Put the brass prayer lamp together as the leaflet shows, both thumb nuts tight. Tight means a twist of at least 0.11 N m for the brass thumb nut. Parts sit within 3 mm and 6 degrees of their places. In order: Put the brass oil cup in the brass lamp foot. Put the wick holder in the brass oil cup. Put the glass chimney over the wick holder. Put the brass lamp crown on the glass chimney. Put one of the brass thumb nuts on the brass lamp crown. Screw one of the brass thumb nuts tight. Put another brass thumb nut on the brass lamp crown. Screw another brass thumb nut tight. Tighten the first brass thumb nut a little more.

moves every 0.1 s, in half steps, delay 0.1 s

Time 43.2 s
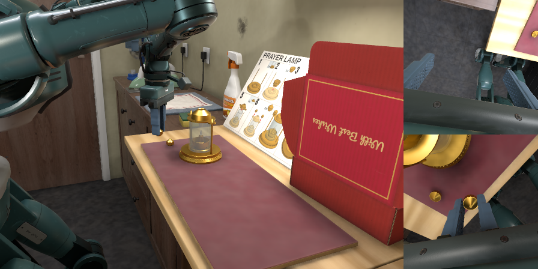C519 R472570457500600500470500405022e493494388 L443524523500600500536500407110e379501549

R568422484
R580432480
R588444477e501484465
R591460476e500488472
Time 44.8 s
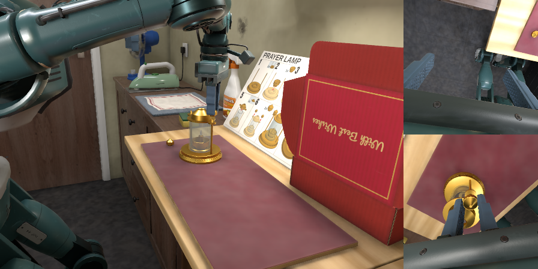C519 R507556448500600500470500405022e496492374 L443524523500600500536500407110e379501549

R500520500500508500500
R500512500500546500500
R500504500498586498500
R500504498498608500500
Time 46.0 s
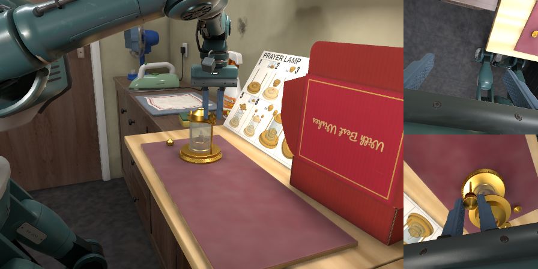C519 R507559448500600500400500496022e494489376 L443524523500600500536500407110e379501549

R500504498500500500504
R500500500
R500486502
R500476502
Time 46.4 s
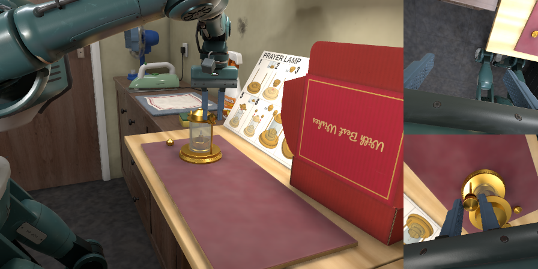C519 R507559448500600500400500496026e494489375 L443524523500600500536500407110e379501549

R500480500
hold
hold
hold
R500500500500466500492
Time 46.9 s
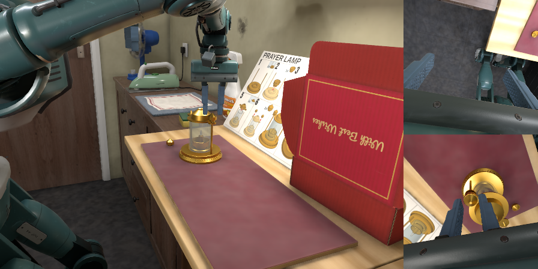C519 R507556448500600500400500496026e494487375 L443524523500600500536500407110e379501549

R500500500500430500500
R500500500500404502500
R500500500500392502500
R500500500500386500500e506516497
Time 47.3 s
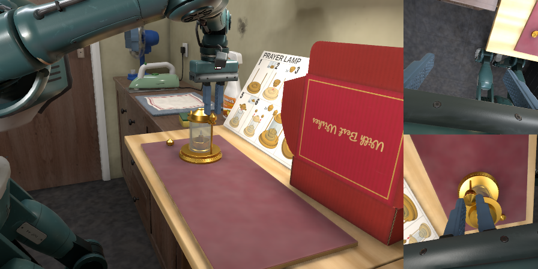C519 R507555448500600500411500455018e495490375 L443524523500600500536500407110e379501549

R500502500500384500500
R500500500500384502500
R502502500500386502500e504512497
R500500500502384502500
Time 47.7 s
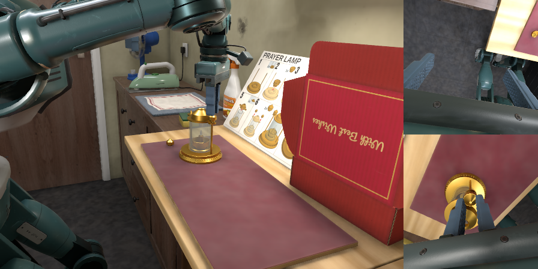C519 R507556448500600499473499404018e496494374 L443524523500600500536500407110e379501549

R500500500502384500500
R500500500500384500500
R500502500500386500500
R498504500500386502500e502510500
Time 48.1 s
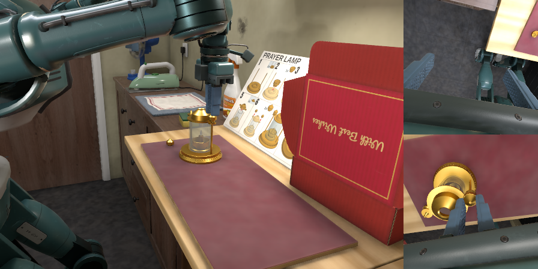C519 R507556448500600500554500416018e497497374 L443524523500600500536500407110e379501549

R498506500500392502500
R500502502500432500500
R500502500500474500500
hold
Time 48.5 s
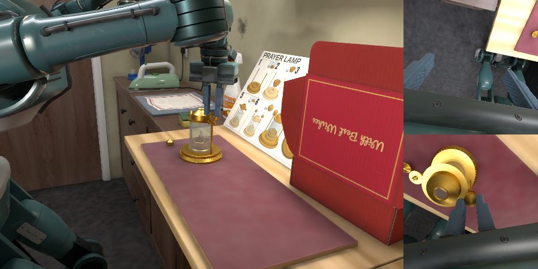C519 R507556448500600500595500470018e497499374 L443524523500600500536500407110e379501549

hold
R500508500500508500493
R500514500500522500500
R498514500500558500500
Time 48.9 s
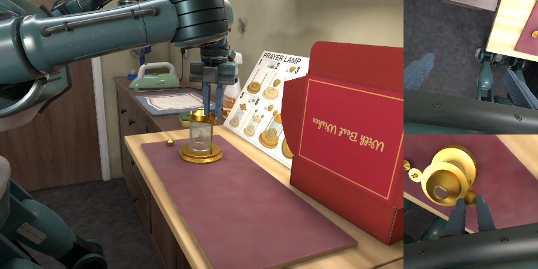C519 R507556448500600500595500470018e497499373 L443524523500600500536500407110e379501549

R500516500498594500500
R500516500498612500500e497488505
R500516500498616500500
R500516500498618500500
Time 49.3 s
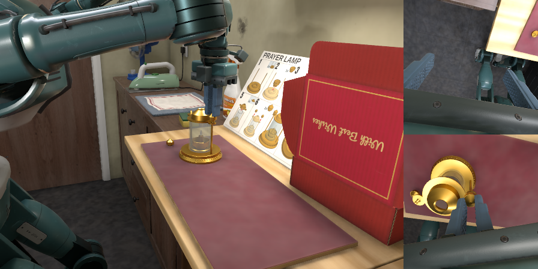C519 R507556448500600500564500423014e497497374 L443524523500600500536500407110e379501549

R500516500498618500500
R500516500500618500500
R500516500500616500500
R500516500500616500500e496486503
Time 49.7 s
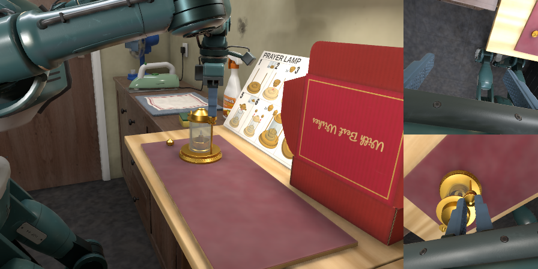C519 R507556448501600500486500401014e496495374 L443524523500600500536500407110e379501549

R500516500498616500500e495484505
R500516500498618500500e495486505
R500516500498618500500e495488505
R500516500500618500500e495486505
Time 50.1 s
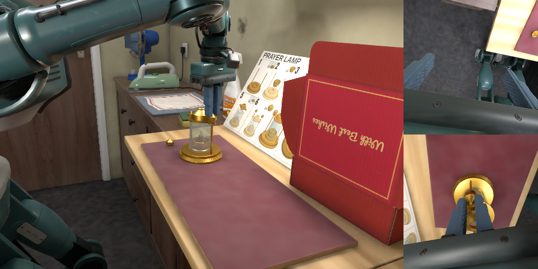C519 R507556448501600500418501443014e495491375 L443524523500600500536500407110e379501549

R500516500500616500500e495486505
R500516498498616500500e493484507
R500516498498618500500
R498516500498618500500
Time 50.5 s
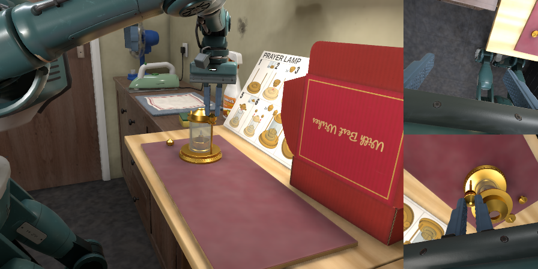C519 R507556448501600500403501523014e494487376 L443524523500600500536500407110e379501549

R498514500498616500500
R498514500498616500500
R498514500500616500500
R498514500500616500500e488478512
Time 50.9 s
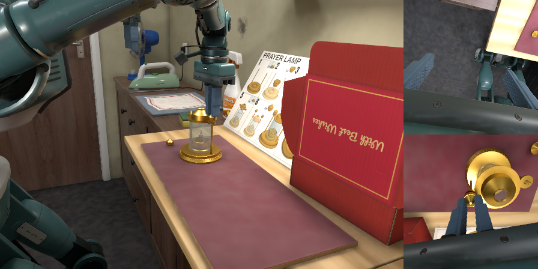C519 R507556448501600500452501588014e492483377 L443524523500600500536500407110e379501549

R498514500500616502500e484474515
R498514500498616502500
R498514500498618500500e492490511
R498514500498618500500e497498507
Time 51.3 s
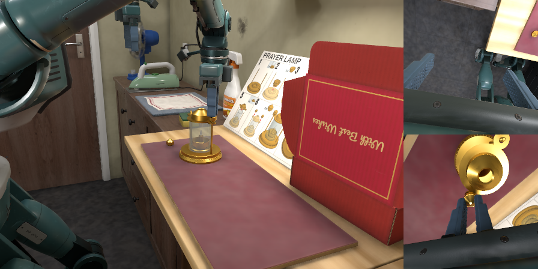C519 R507556448500600500533500595014e489477380 L443524523500600500536500407110e379501549

R498514500500616500500e493492509
R498514500500616502500e486484516
R498514500500608502500
R500514500498572502500
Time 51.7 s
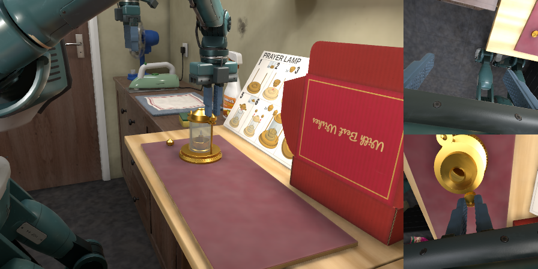C519 R507557448501600500592499539014e486474381 L443524523500600500536500407110e380501549

R500514500498530500500
hold
hold
R500504500500500502510
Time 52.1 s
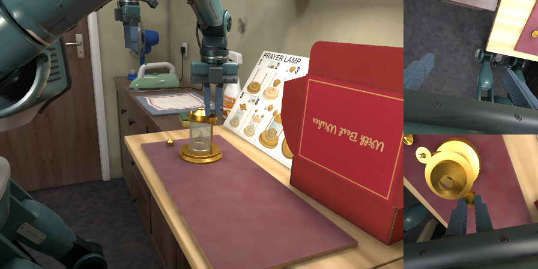C519 R507557448501600500600499508014e485472383 L443524523500600500536500407110e380501549

R500496500500494502504
R500494500500464500500
R500494500500430500500
R498500500500404500500
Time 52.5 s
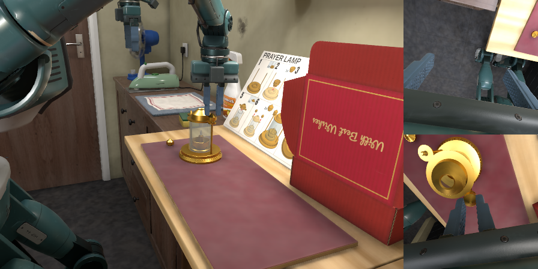C519 R507556448500600500598500519018e485473382 L443524523500600500536500407110e380501549

R500500500502392500500
R500500500502386502500
R500500500500384502500
R500502500500384500500
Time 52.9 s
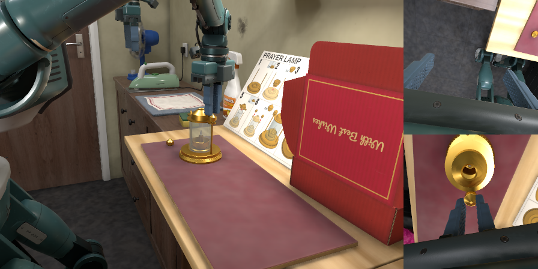C519 R507556448500600500559500580018e489478379 L443524523500600500536500407110e380501549

R500502500500386500500
R500500500500386500500e511518492
R500500500502384500500
R500500500502384502500
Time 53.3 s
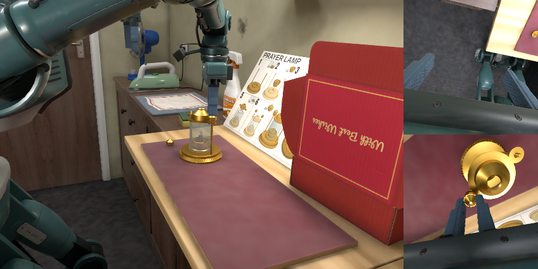C519 R507556448500600499481501598018e492483377 L443524523500600500536500407110e379501549

R500502500500384502500
R502500502500386500500
R500500500500386500500e505516495
R500500500502386502500
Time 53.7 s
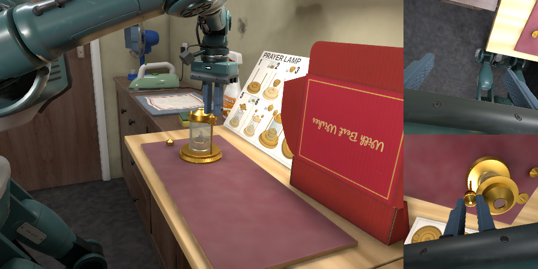C519 R507556448500600500414500551018e494488375 L443524523500600500536500407110e379501549

R500502500500384502500
R500502500500384500500
R498500500500384500500e504512497
R498500500502384502500
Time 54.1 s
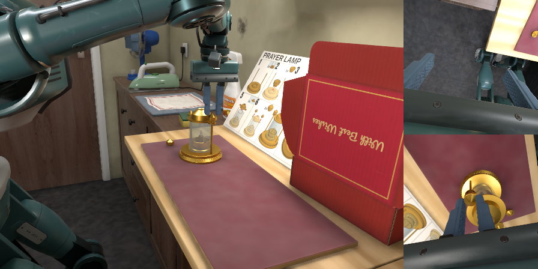C519 R507556448500600499404500471018e496492375 L443524523500600500536500407110e380501549

R500500500500386502500
R500502500500386500500
R500500500502386500500
R500500498500384502500e504512497
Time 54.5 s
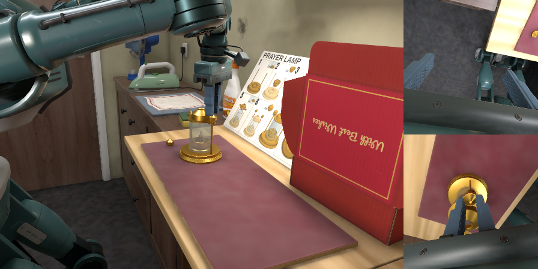C519 R507556448500600500457500410018e496495374 L443524523500600500536500407110e380501549

R502500500500384502500
R500502502500384500500
R500502500500384500500
R500502500500386500500e502510500
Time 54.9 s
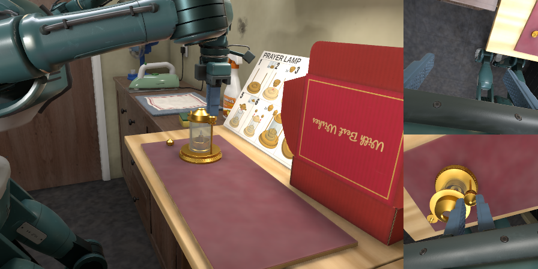C519 R507556448500600500539500408018e497498374 L443524523500600500536500407110e379501549

R498504500500394502500
R498504500500430502500
R500502500500472500500
hold
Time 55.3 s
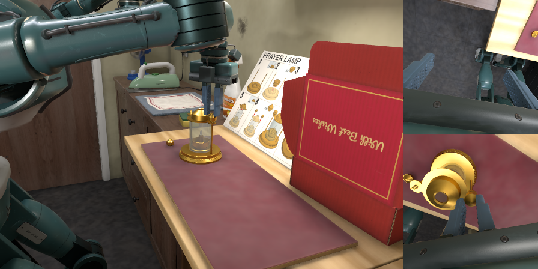C519 R507556448500600500589500455018e498501374 L443524523500600500536500407110e379501549

hold
R500508500500500500493
R500514500500506500500
R498516500500536500500
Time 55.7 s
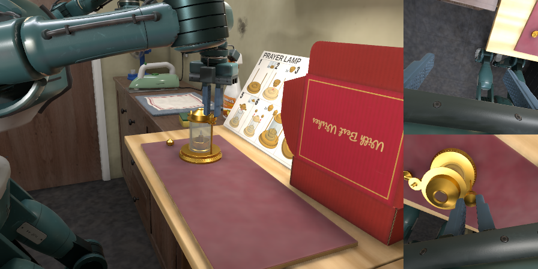C519 R507556448500600500590499457016e498501373 L443524523500600500536500407110e379501549

R498516500500570500500e498494502
R498516500498596502500
R498516500498608502500
R498516500498616502500
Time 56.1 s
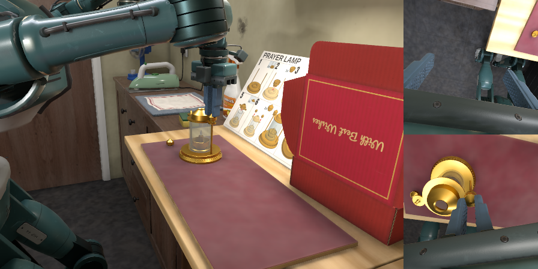C519 R507556448501600500564500423014e497499373 L443524523500600500536500407110e380501549

R498516500500616500500
R498516500500616500500e498490500
R500516498498616500500e498490500
R498516498498618502500e497488507
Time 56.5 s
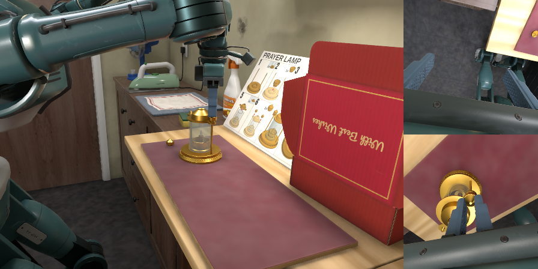C519 R507556448501600500488501401014e497497374 L443524523500600500536500407110e380501549

R500516498498618502500
R498516498498616500500
R498516498498616500500
R498516498498618500500
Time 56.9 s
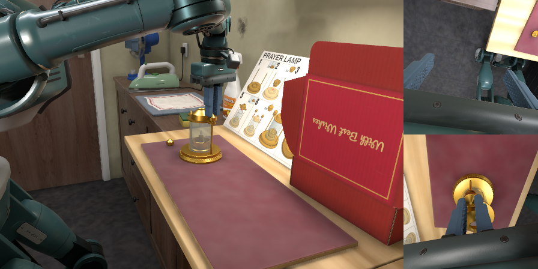C519 R507556448501600500418501443014e496494374 L443524523500600500536500407110e379501549

R498516498498618500500
R498516498498618500500e495486505
R498516498500618502500e495482505
R498516498500616502500
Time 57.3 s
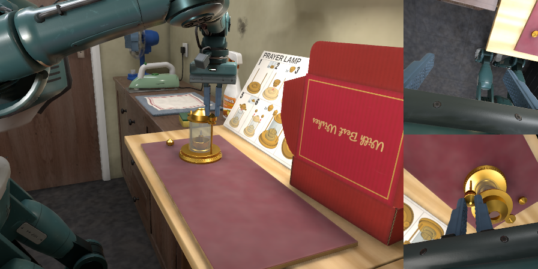C519 R507557448501600500403501523014e495490375 L443524523500600500536500407110e380501549

R498516498498616500500
R498516498496616501500
R498514498498616502500
R498514498498616502500e489482510
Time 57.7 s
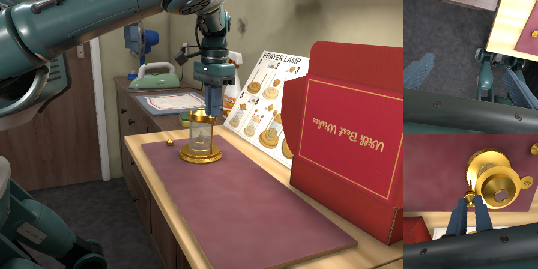C519 R507557448501600500451500587014e493486376 L443524523500600500536500407110e379501549

R498514498498618502500
R498514500498618500500
R498514500498618500500
R498514500498616500500
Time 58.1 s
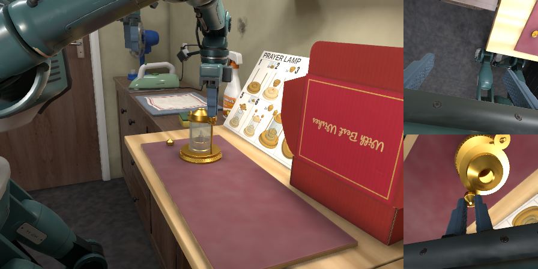C519 R507557448501600500532499595014e491482377 L443524523500600500536500407110e380501549

R498514500498618502500
R498514500500618502500
R498514500500610500500e483476519
R498514500498570500500
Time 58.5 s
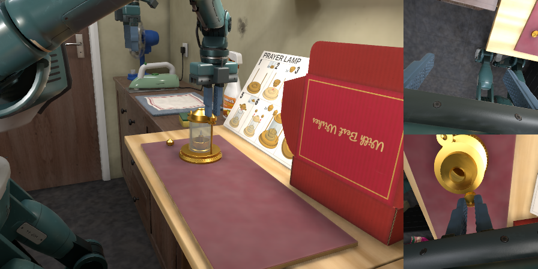C519 R507557448500600500592499539014e488477380 L443524523500600500536500407110e380501549

hold
hold
R498514500500502502500
hold
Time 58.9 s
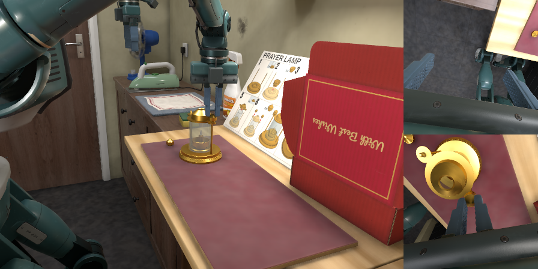C519 R507557448501600500600499510014e486474382 L443524523500600500536500407110e380501549

hold
R498504500500500502504
R498496500500494502500
R500494500500462500500
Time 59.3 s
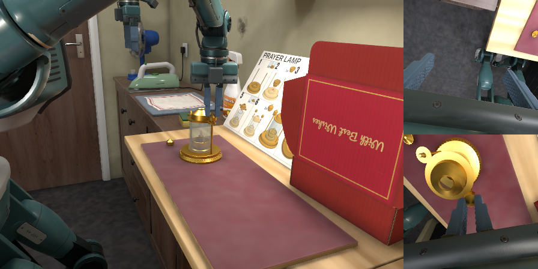C519 R507557448500600500600500509017e486474382 L443524523500600500536500407110e380501549

R500494500500424500500
R500500500500400500500
R502500500500390502500
R500502500500386502500
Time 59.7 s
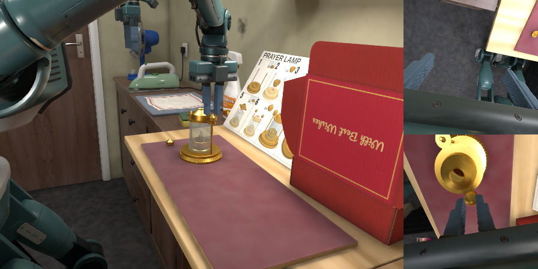C519 R507556448500600500585500553018e488477380 L443524523500600500536500407110e380501549

R500500500502384500500
R500500500502384500500
R500500500500384500500e511520492
R500502500500386500500
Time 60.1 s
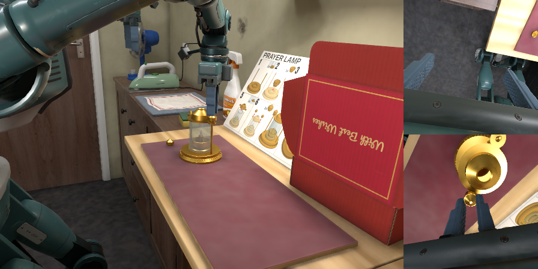C519 R507556448500600500518500598018e492483377 L443524523500600500536500407110e380501549

R500502500500386500500
R500502498500386502500
R500500500500384502500e507518495
R500500500502384502500
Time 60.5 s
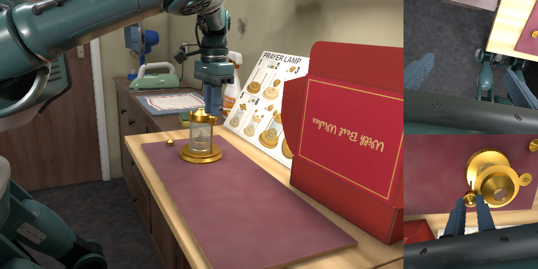C519 R507556448500600499439500579018e494488375 L443524523500600500536500407110e379501549

R500500500502386500500
R500502500500386500500
R500500500500386500500e504512499
R500500500500386502500
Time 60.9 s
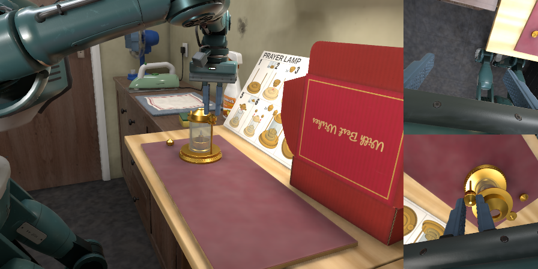C519 R507556448500600500400500508018e495491374 L443524523500600500536500407110e379501549

R500500500502386502500
R500502500500384502500
R500500500500384500500
R500500502502384500500e502508502
